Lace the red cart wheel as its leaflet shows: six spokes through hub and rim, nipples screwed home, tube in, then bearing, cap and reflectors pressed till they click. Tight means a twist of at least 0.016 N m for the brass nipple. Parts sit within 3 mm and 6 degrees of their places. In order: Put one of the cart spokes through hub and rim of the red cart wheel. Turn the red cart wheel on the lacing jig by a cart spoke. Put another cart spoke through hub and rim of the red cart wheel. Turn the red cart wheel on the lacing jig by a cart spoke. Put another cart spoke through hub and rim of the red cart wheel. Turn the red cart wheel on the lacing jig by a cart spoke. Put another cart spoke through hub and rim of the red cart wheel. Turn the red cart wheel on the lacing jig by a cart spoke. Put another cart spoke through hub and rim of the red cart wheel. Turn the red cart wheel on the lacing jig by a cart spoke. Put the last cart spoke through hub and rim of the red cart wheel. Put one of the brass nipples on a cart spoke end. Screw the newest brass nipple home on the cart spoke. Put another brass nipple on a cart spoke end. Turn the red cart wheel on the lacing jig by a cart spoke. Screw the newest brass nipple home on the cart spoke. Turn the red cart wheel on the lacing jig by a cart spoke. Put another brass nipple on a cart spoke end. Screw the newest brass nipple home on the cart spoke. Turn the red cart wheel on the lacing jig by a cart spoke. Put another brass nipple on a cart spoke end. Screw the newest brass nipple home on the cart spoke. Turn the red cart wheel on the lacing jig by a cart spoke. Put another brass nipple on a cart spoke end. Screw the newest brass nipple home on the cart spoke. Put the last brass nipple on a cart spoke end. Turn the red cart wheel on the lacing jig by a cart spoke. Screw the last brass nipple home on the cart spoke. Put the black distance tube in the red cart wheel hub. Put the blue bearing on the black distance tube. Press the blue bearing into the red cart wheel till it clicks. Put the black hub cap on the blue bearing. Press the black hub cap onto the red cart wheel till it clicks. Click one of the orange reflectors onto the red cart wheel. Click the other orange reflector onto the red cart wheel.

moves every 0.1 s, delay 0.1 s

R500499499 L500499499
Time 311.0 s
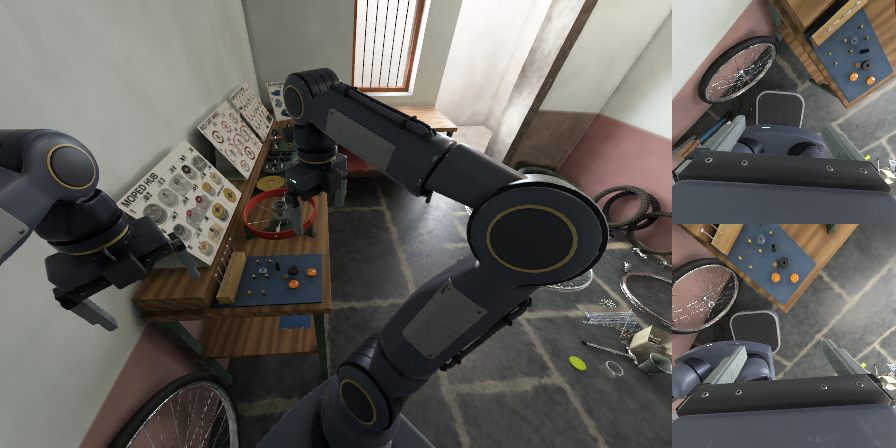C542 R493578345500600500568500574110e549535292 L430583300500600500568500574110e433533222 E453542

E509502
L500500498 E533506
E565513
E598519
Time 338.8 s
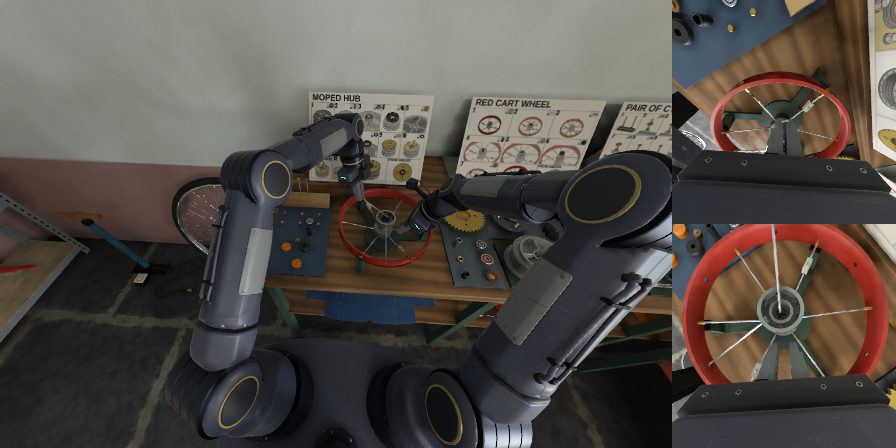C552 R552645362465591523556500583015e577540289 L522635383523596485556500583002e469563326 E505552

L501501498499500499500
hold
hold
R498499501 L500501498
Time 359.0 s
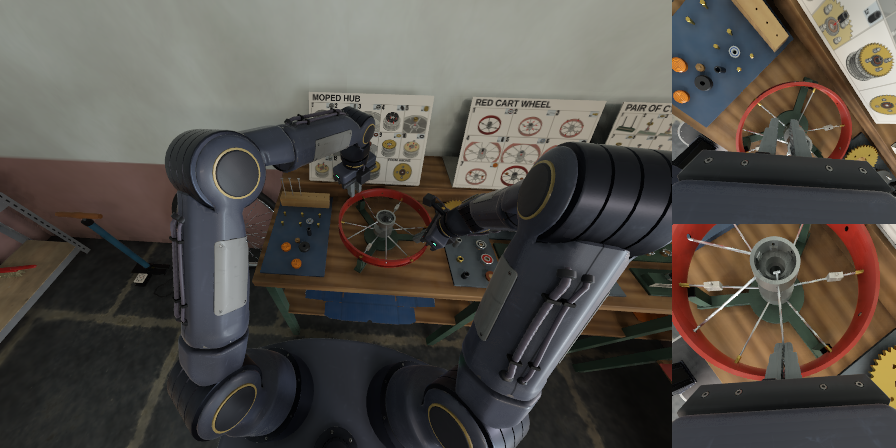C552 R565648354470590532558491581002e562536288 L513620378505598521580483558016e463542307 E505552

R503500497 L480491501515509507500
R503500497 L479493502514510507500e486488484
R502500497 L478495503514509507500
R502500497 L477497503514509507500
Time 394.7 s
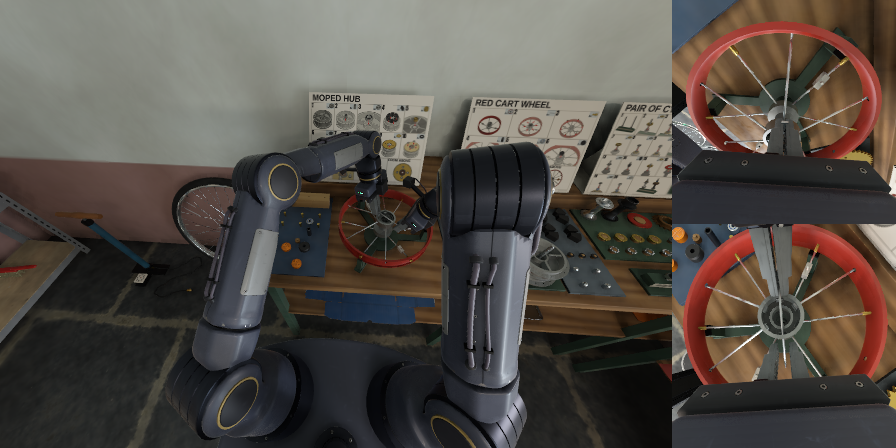C552 R550645363466591524557500582015e542541296 L534641375525595482557501582002e472565326 E505552

hold
R500499499500500500485
hold
hold
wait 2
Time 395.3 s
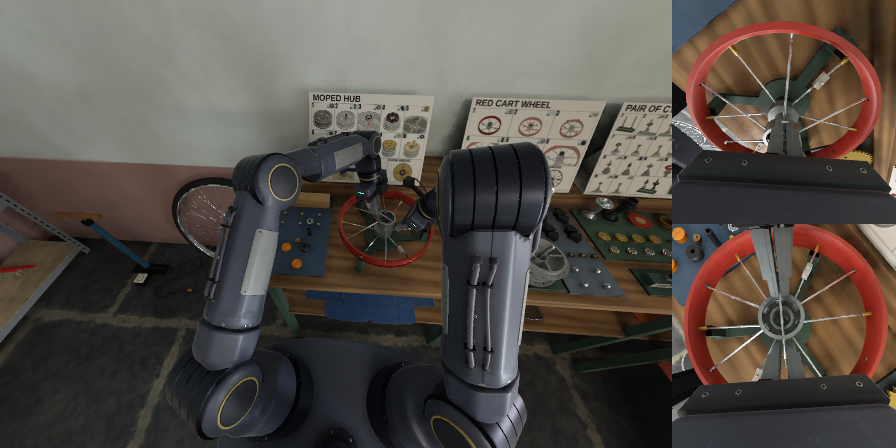C552 R550644363466591524557500582002e542541296 L534641375525595482557501582002e472565326 E505552

hold
L500500499501500500515
L500500499501500500514
hold
R500499499500500500500 L500500499500500500500
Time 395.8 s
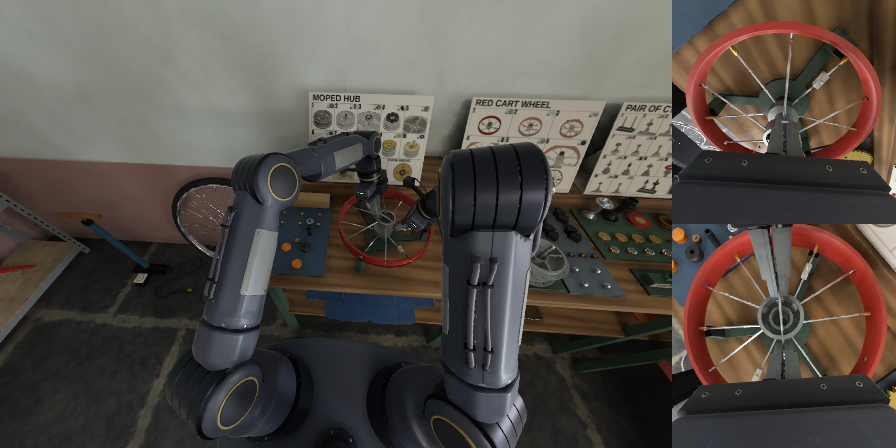C552 R550645363465591524557500582002e542541296 L534641375525595482558500582003e472565326 E505552

hold
L500500499
R502500498 L495490502501501501500
R506501494 L485472507503502501500
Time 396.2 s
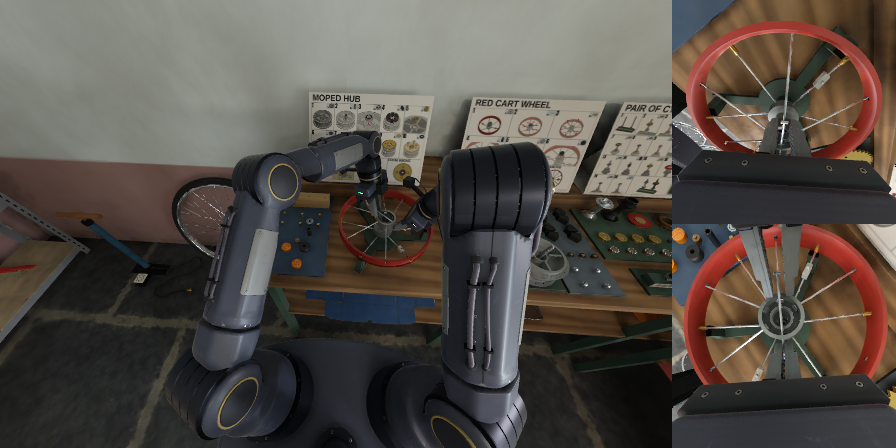C552 R551645363465591524557500582002e543541296 L534640375524595482558500581016e472565326 E505552

R512503490 L477463509507504503500
R516504487 L475469506511507505500
R519505485e510500501 L478479502513509506500
R520505485e510500501 L480485500514509507500
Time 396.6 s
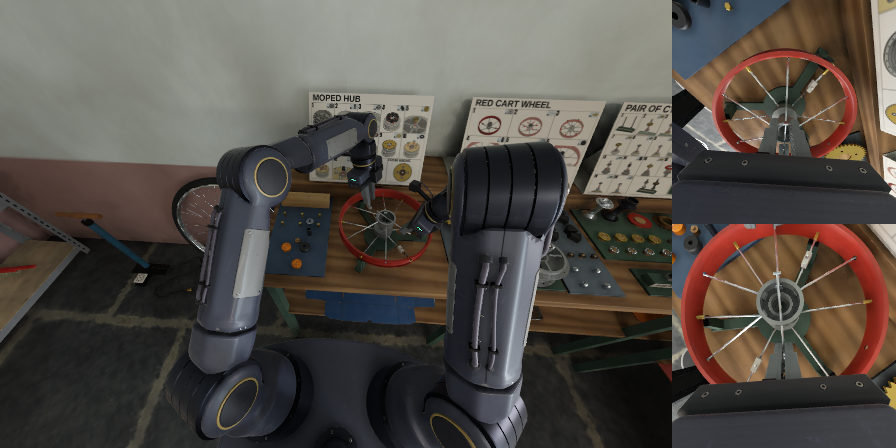C552 R556646359465591524557500582002e547540295 L525628378518598492564494576016e467555320 E505552

R518504487e510500501 L482487499515509507500e489480483
R514503490 L482488499515510507500
R509502492 L481489499515510507500
R505501495 L481489499514509507500
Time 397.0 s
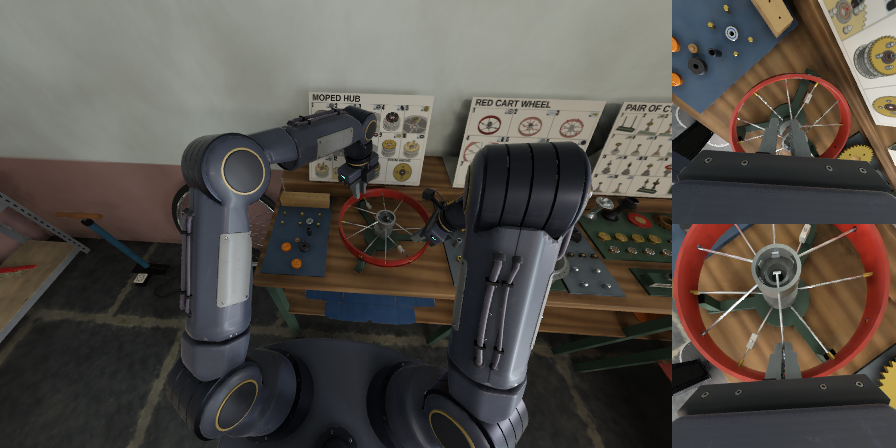C552 R564648354465591524557500582002e551540295 L516622378507599515577485562016e462546311 E505552

R504500496 L480489500514509507500
R504500496 L479490501514509507500
R503500497 L478492501514509507500
R502500497 L476493502514510507500
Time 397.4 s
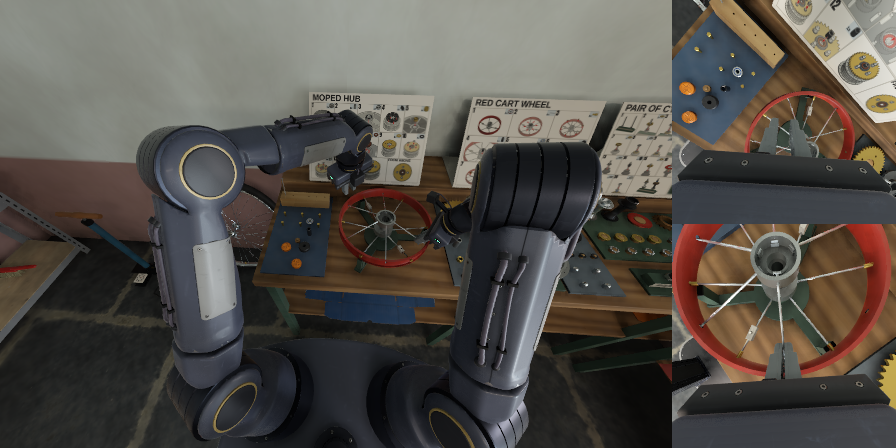C552 R565649353465591524557500582002e552540295 L507618379500594535586482547016e457539302 E505552

R502500498 L473495503514510507500
L471497504515509506500
R500499499 L467500506515509506500
L462504509514509507500
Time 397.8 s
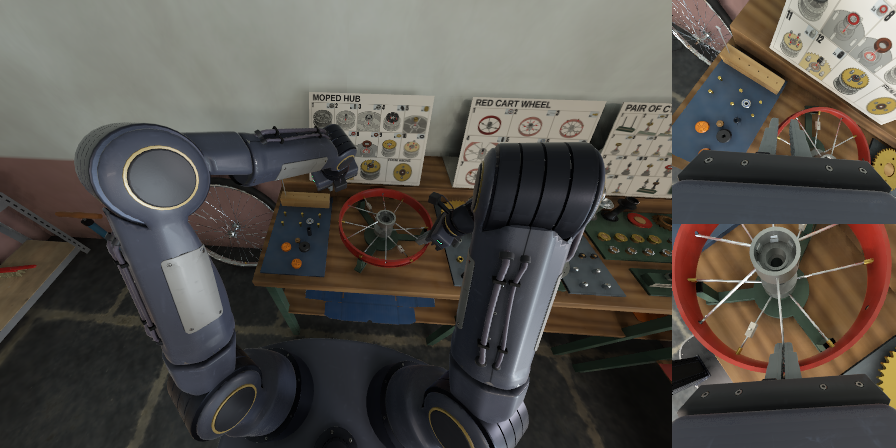C552 R566649353465591524557500582002e553540295 L495617381498583555594482530016e451534294 E505552

L458507511514510507500
L454509512515510507500
L458508510513509506500
L468507507510507505500
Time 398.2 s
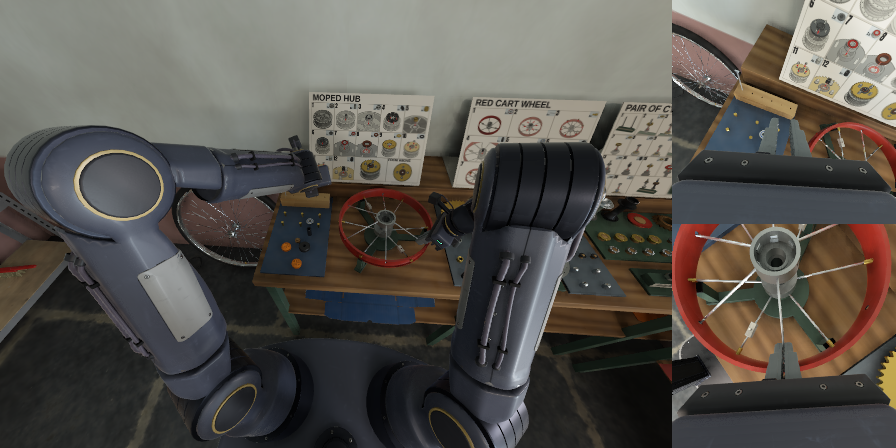C552 R566649353465591524557500582002e553540295 L476621386500570571598488513016e447533289 E505552

L473505506509505504500
L475506506508505504500
L474506507508506505500e476507509
L473506508509506505500e464511512
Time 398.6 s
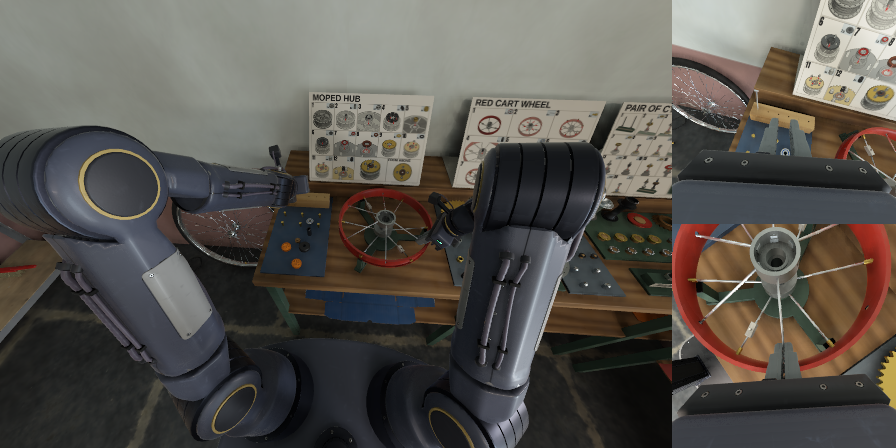C552 R566649353465591524557500582002e553540295 L465624389502562579600493503016e442534291 E505552

L471506509509506504500
L476509515508506503500
L480516522508506503500e466525526
L488521528506504502500e470530532
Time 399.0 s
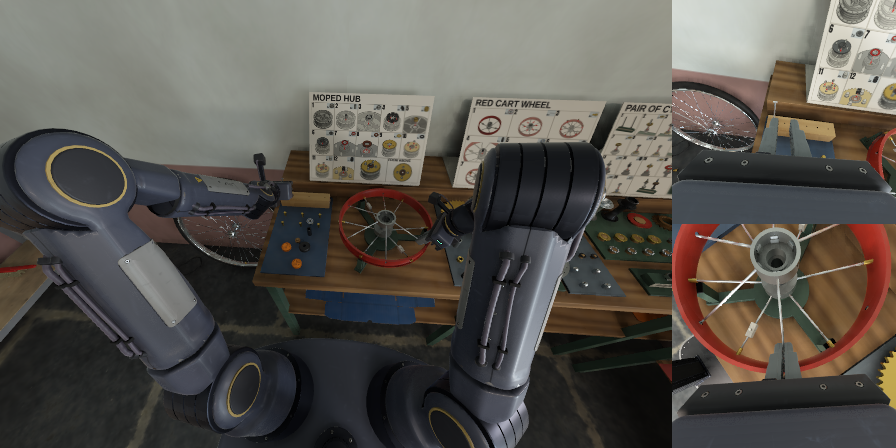C552 R566649353465591524557500582002e553540295 L454629396506552585600499494016e427541298 E505552

L495521529e480530532
L501514520e491521522
L501505507e497509509
Le500502502
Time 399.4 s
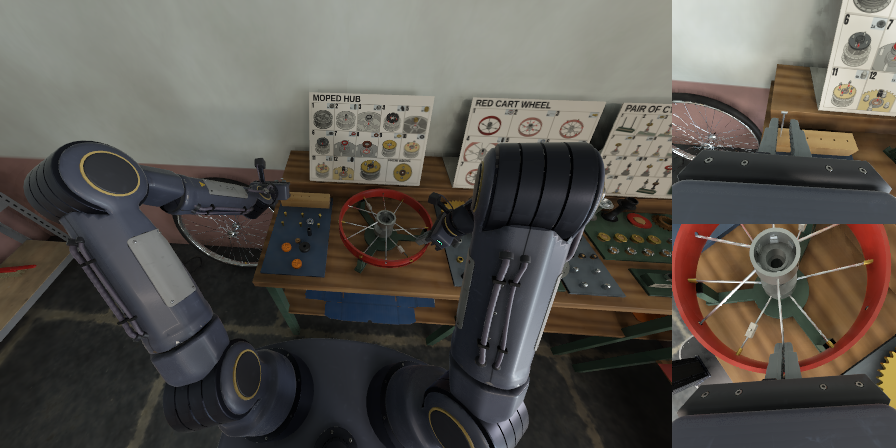C552 R566649353465591524557500582002e553540295 L453636405507550586600499493016e422550307 E505552

L500499499
hold
R497499494501505500500 L500502504
R493499488502513499500 L500505509e495511509
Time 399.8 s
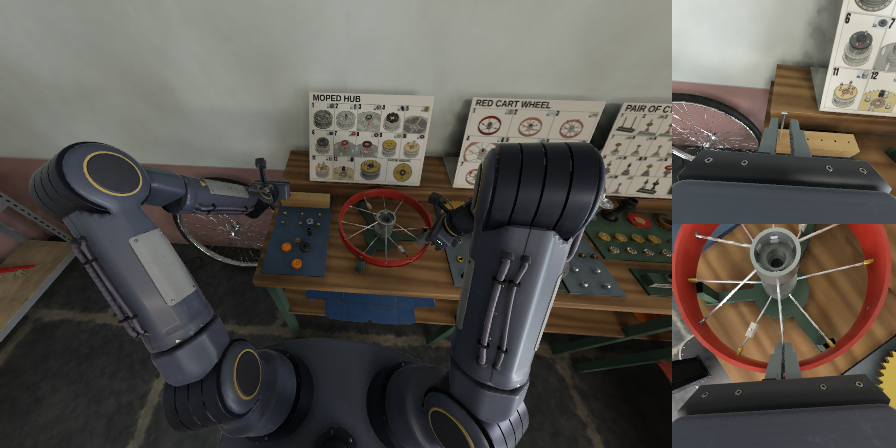C552 R566649353466591524558500582002e553539294 L453636405507550586600499493016e422551308 E505552

R489499484502517498500 L500508512e491516512
R487499482501518498500 L500507513e492517512
R486499483501519498500 L501505509e495512509
R486499485501519498500 L501502503500500501484e498506505
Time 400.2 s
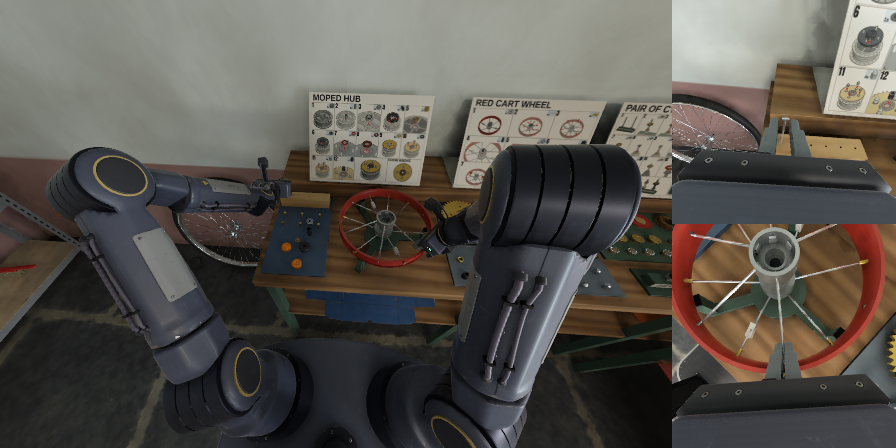C552 R562649347476591535576495565002e548534284 L454639411507550586600499493016e419556312 E505552

R485499485501518498500 Le500502502
R484499487501518498500
R484499488500518498500e468500485
R483499488500518498500e460504486
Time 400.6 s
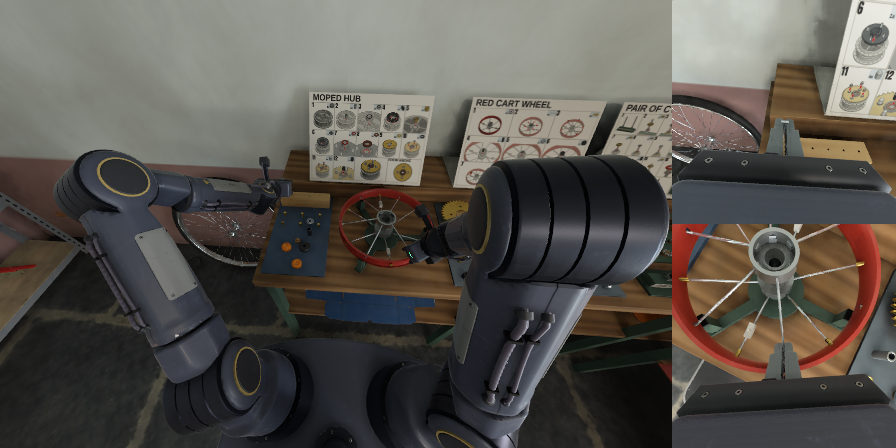C552 R554649342492590542592491538002e538532276 L453640411506550586600500493002e419557312 E505552

R483500490500518498500e451508485
R482500491500518498500e442516482
R481500492500519498500e434525480
R481500493500519498500e431533478
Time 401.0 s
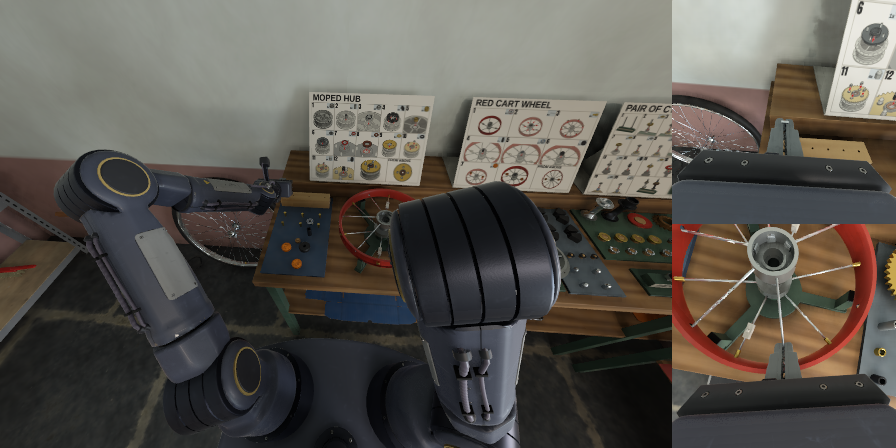C552 R547648340505590544598487515002e514539268 L453640411506550586600500493002e419557312 E505552

R482500495500518497500e434541477
R482500497499518498500e442546478
R486500498499513499500e461536485
R494500498500506500500
